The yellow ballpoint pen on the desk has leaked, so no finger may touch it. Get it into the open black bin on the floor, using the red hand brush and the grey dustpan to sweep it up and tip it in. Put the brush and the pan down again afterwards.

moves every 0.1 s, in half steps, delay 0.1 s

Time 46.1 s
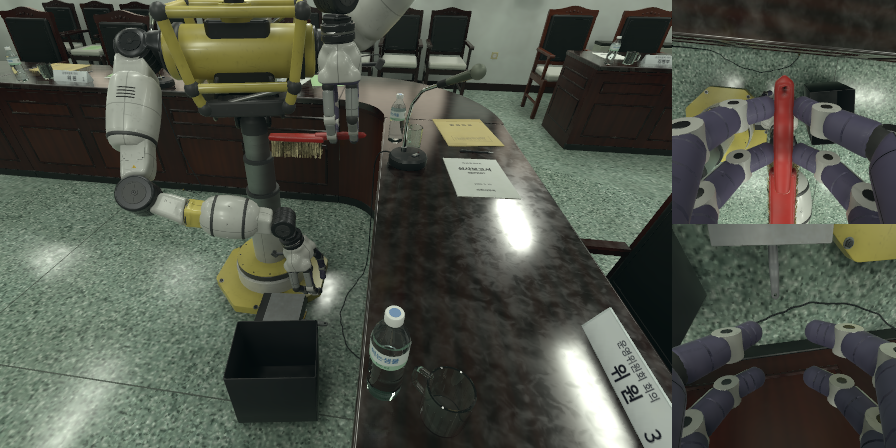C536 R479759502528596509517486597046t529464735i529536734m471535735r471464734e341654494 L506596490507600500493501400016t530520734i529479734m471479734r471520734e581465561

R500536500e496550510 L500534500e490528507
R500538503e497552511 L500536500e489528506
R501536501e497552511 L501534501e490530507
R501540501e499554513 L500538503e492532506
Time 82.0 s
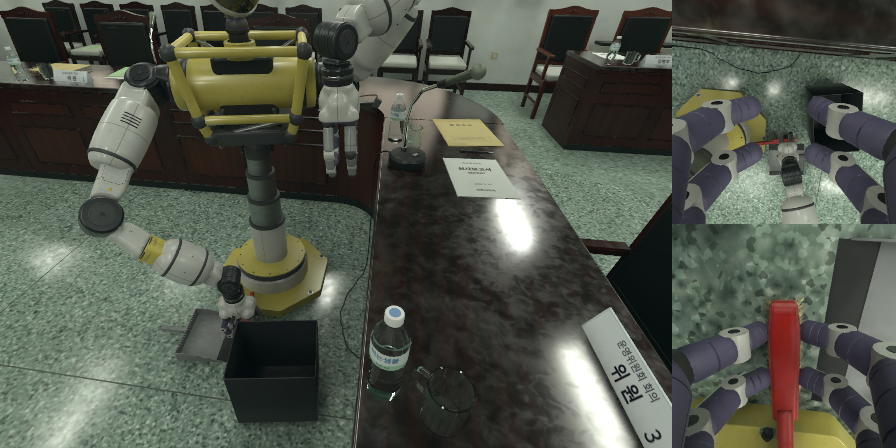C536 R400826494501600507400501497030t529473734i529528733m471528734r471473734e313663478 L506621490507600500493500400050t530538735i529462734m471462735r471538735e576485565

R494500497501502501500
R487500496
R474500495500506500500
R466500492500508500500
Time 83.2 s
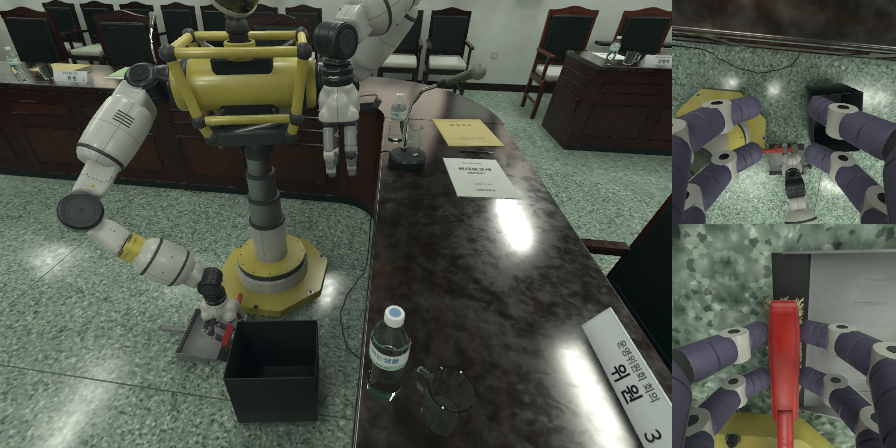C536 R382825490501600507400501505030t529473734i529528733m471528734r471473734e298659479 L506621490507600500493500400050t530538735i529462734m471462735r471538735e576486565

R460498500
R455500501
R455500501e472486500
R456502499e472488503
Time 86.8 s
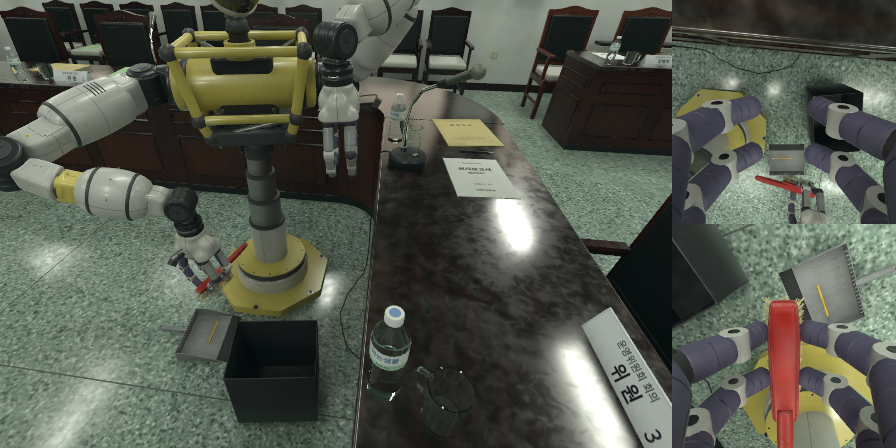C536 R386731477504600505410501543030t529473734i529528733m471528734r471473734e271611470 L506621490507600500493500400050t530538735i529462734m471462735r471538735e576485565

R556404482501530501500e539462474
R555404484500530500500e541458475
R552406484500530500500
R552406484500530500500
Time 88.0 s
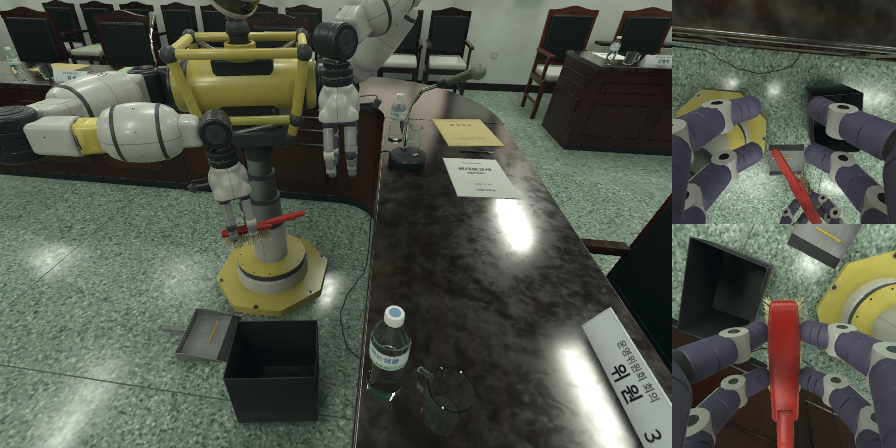C536 R426670478504600500463501593030t529473734i529528733m471528734r471473734e304584455 L506621490507600500493501400050t530538735i529462734m471462735r471538735e576486565

R568422536501528499500
R568422536501528499500
R568420536501528499500
R567422535501528499500
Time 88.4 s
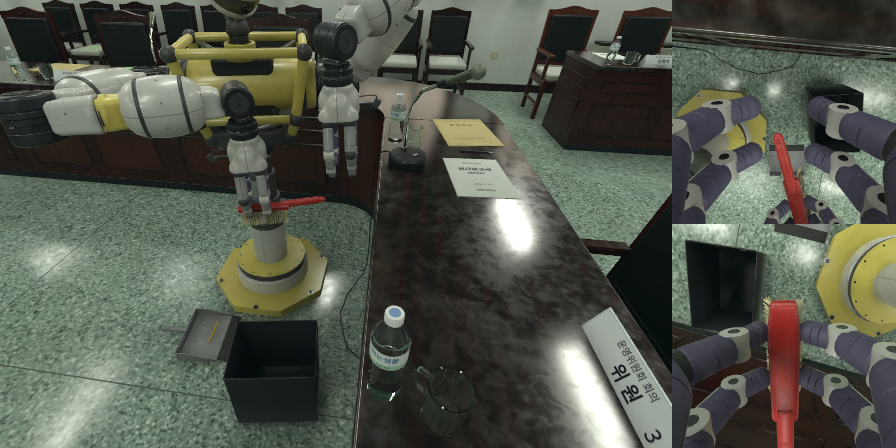C536 R440653486504600500485501599030t529473734i529528733m471528734r471473734e321573454 L506621490507600500493501400050t530538735i529462734m471462735r471538735e575486565

R567424532500526497500
R563430528500522497500
R561436520501516496500
R555444512501510496500
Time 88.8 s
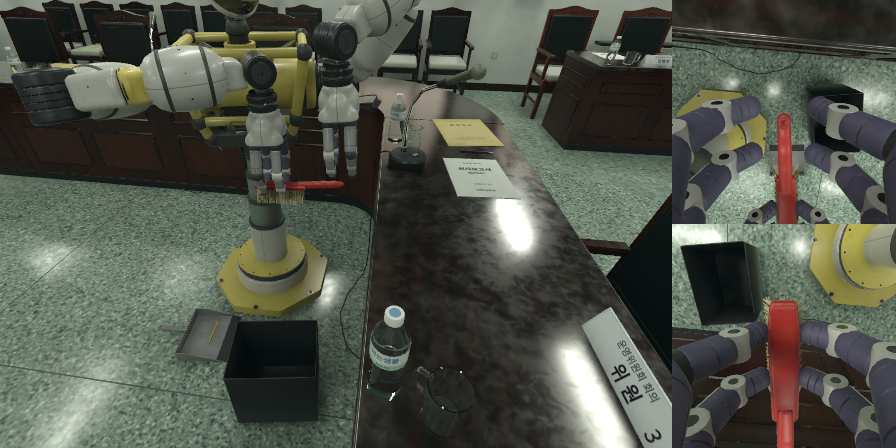C536 R454637492504600499504501600030t529473734i529528733m471528734r471473734e338561456 L506621490507600500493501400050t530538735i529462734m471462735r471538735e575486565

R550450504
R542458500500502497500
R534466497
R525472497
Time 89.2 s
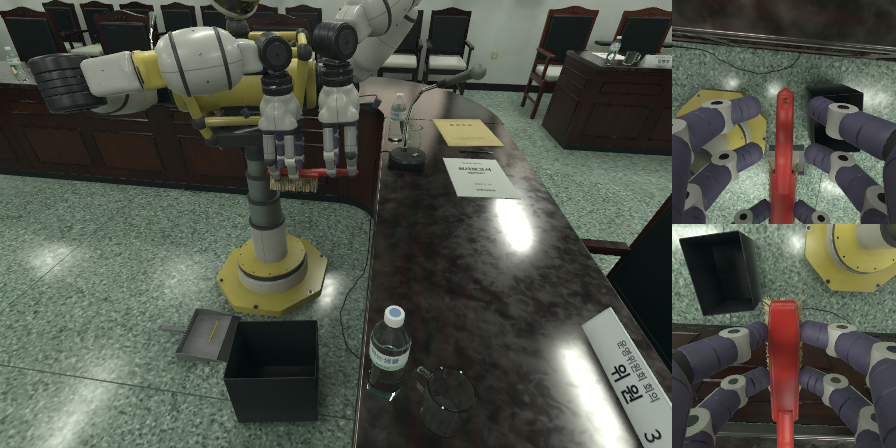C536 R465627493504600499508500600030t529473734i529528733m471528734r471473734e348555458 L506621490507600500493501400050t530538735i529462734m471462735r471538735e575486565

R516482498
R508488500
R503494500
hold
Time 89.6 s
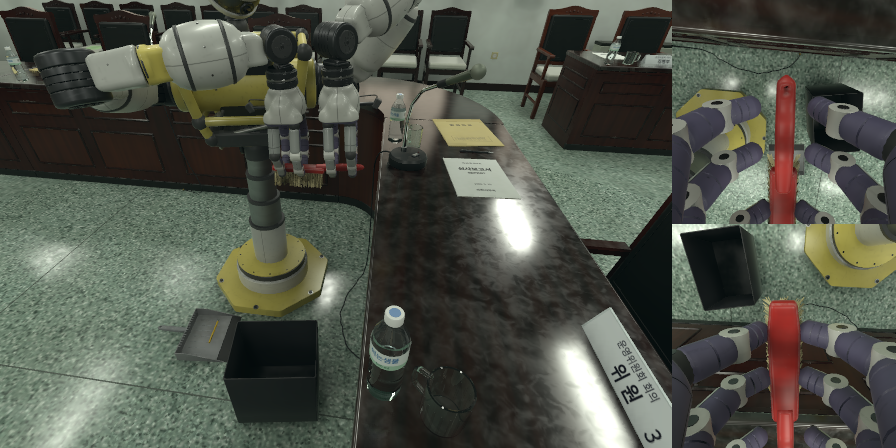C536 R468624493504600499508500600030t529473734i529528733m471528734r471473734e352553459 L506621490507600500493500400050t530538735i529462734m471462735r471538735e576486565

hold
Lt500495500i500505500m500505500r500495500
hold
Lt500495500i500505500m500505500r500495500
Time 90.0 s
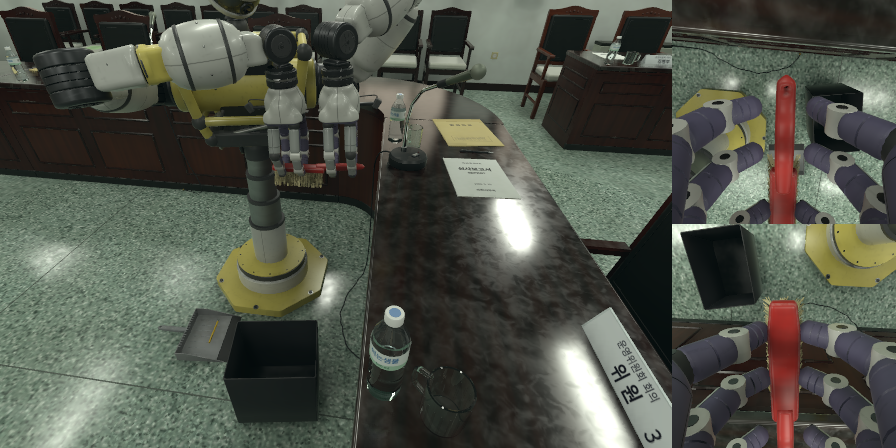C536 R468623493505600499508501600030t529473734i529528733m471528734r471473734e351553459 L506621490507600500493500400045t530535735i529465734m471465735r471535735e576486565

Lt500495500i500505500m500505500r500495500
Lt500495500i500505500m500505500r500495500
Lt500495500i500505500m500505500r500495500
Lt500495500i500505500m500505500r500495500
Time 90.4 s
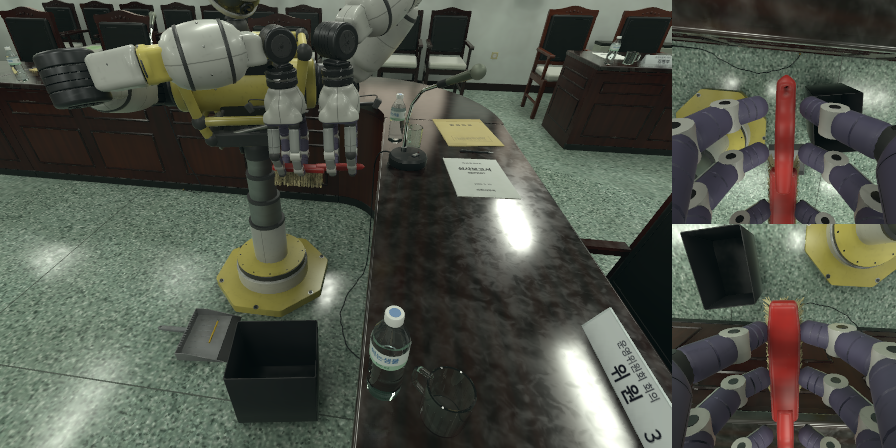C536 R468623493505600499508501600030t529473734i529528733m471528734r471473734e351553459 L506621490507600500493500400034t530529735i529470734m471470734r471530735e576486565

Lt500495500i500505500m500505500r500495500
Lt500495500i500505500m500505500r500495500
Lt500495500i500505500m500505500r500495500
R500498500500500500500 Lt500501500i500505500m500505500r500495500
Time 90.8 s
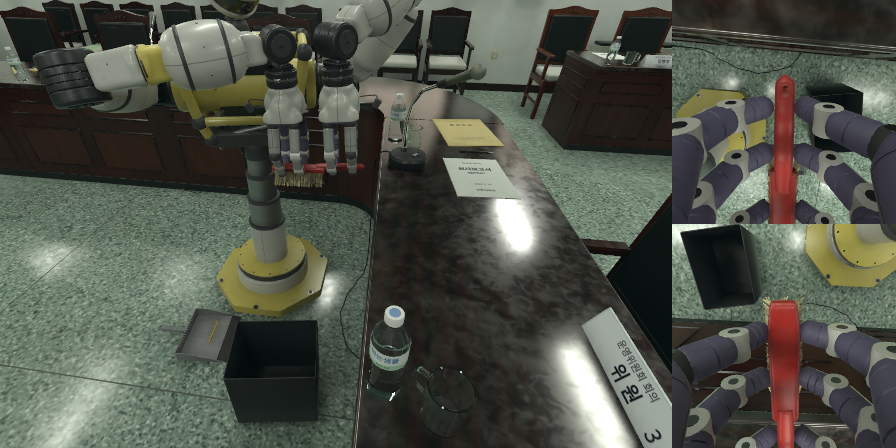C536 R468623493505600499508501600030t529473734i529528733m471528734r471473734e351553459 L506621490507600500493500400020t530523735i529477735m471477735r471523735e576486565

Lt500499500i500501500m500501500r500499500
Lt500491497i500510496m500510496r500490496
Lt500483493i500520491m500520491r500479491
Lt500479490i500528487m500528487r500472487
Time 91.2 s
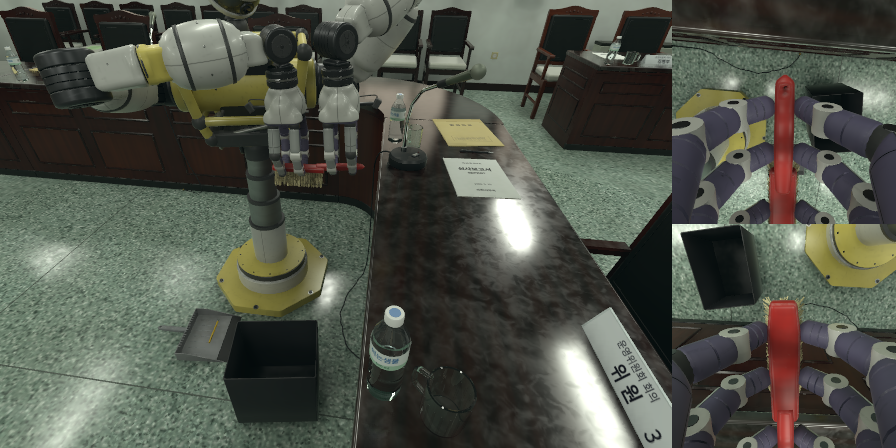C536 R468623493505600499508501600030t529473734i529528733m471528734r471473734e352553459 L506621490507600500493500400017t530521735i529479734m471479734r471521734e576486565

Lt500480491i500527488m500527488r500473488
Lt500481492
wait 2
Rt500509497i500487496m500487496r500513496
Rt500501500i500499500m500499500r500501500
Rt500498500i500502500m500502500r500498500
Rt500496500i500504500m500504500r500496500
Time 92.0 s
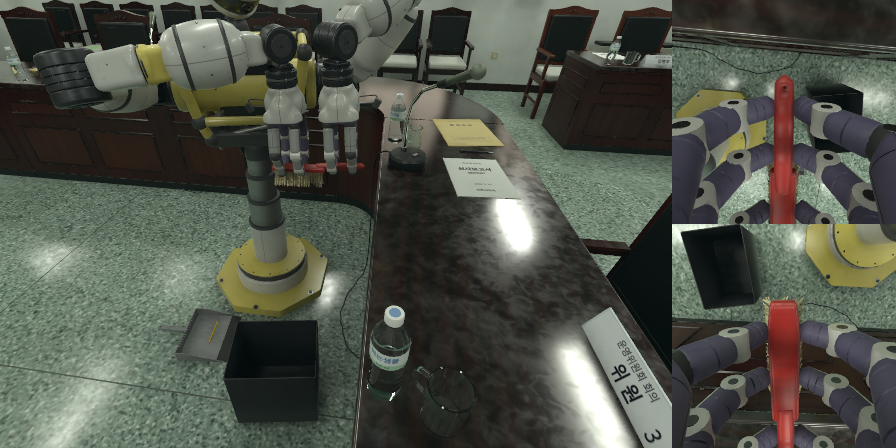C536 R468623493505600499508501600031t529472734i529529734m471529734r471472734e351553459 L506621490507600500492500400016t530520734i529479734m471479734r471520734e576486565

Rt500490500i500510500m500510500r500489500
Rt500490500i500510500m500510500r500489500
Ri500506500m500506500r500493500
Rm500502500
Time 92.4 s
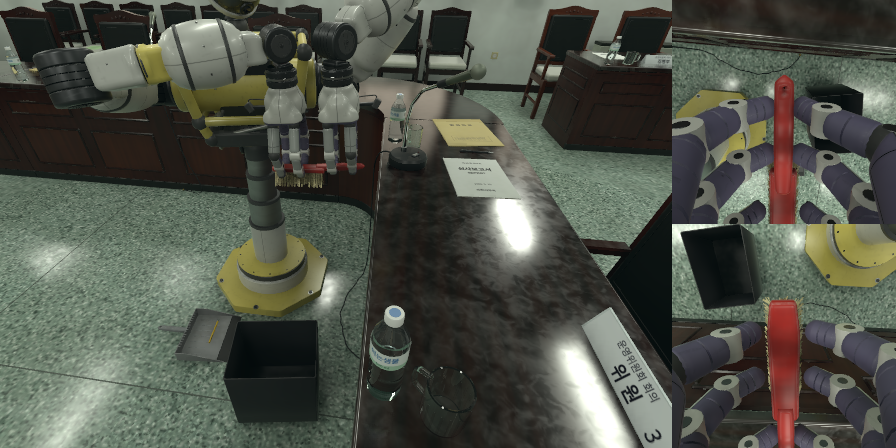C536 R468623493505600499508501600050t529462734i529538734m471538734r471462734e351553459 L506621490508600500493500400016t530520734i529479734m471479734r471520734e575486565

hold
hold
Ri500501500
hold
R499502501
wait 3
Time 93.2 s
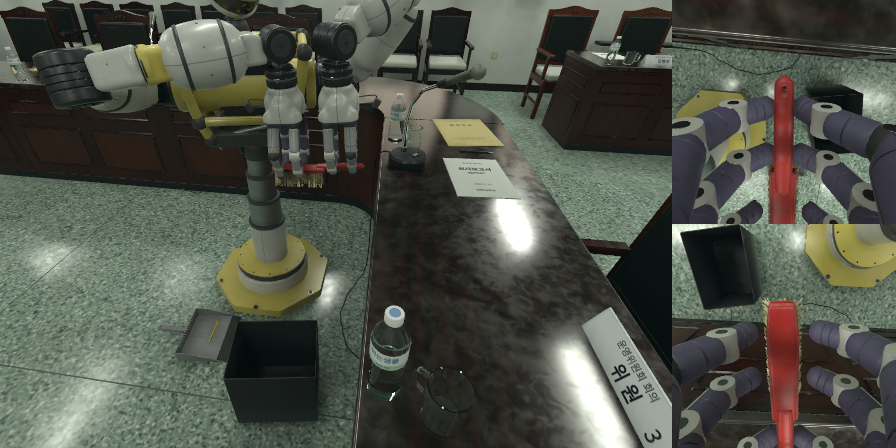C536 R468623493505600499508501600055t529460734i529540734m471540734r471460734e351553459 L506621490508600500493500400016t530520734i529479734m471479734r471520734e575486565

R493498499
R483498500
R467498502
R451496502
R432494504
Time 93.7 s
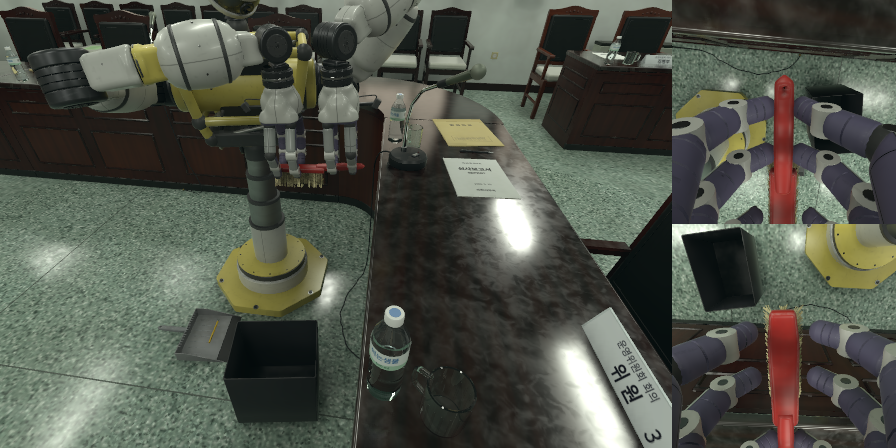C536 R464623493505600499508501600055t529460734i529540734m471540734r471460734e348553459 L506621490508600500493500400016t530520734i529479734m471479734r471520734e575486565

R418494504
R408500502501498501500
R401506498
R401518487
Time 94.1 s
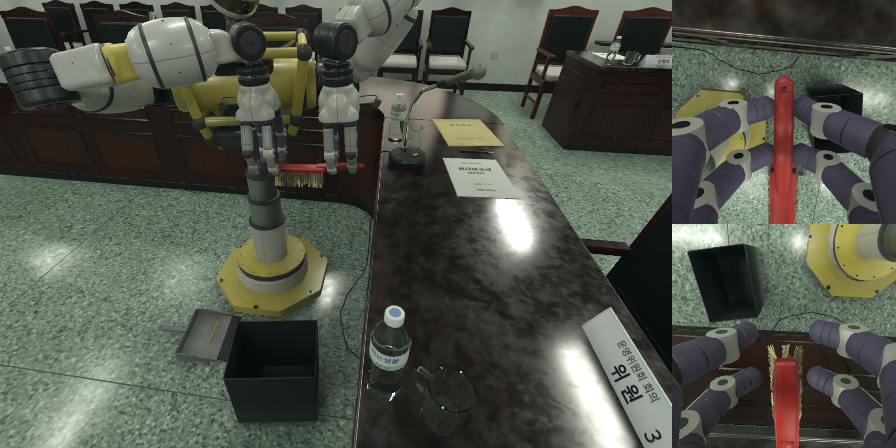C536 R447622494507600498508502600055t529460734i529540734m471540734r471460734e331553457 L506621490507600500493500400016t530520734i529479734m471479734r471520734e576486565

R404530476
R410546463
R416556454
R417562450
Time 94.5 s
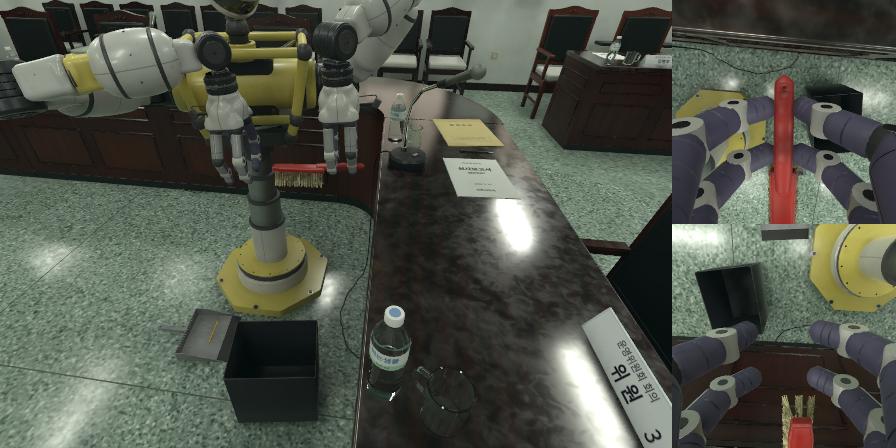C536 R429627490507600498507501600055t529460734i529540734m471540734r471460734e309559458 L506621490507600500493500400016t530520734i529479734m471479734r471520734e576486565

R420566450
R427568457500500506500
R430576465500500508500e435536515
R433584474499500510500
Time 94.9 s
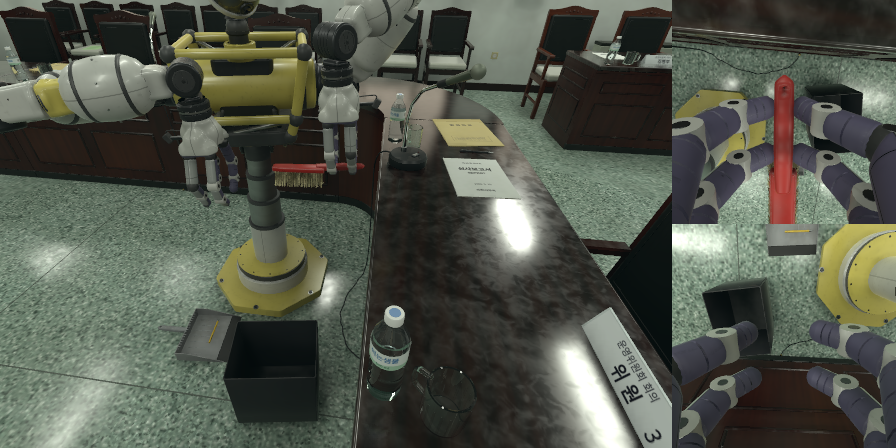C536 R410642479506600500507500600055t529460734i529540734m471540734r471460734e289571460 L506621490507600500493500400016t530520734i529479734m471479734r471520734e576486565

R438588481499500510500
R440592487499500510500
R440594487499500510500
R442594488499500510500
